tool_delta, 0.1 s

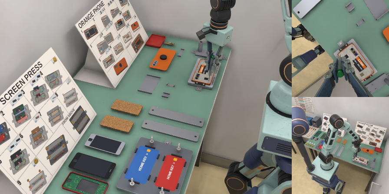R 276 831 1181, 0 100 0, -73 -1 68, 11. Base. Camera 933, 1 64 76, 100 -2 0

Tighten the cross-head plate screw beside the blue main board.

R501501500500500447489
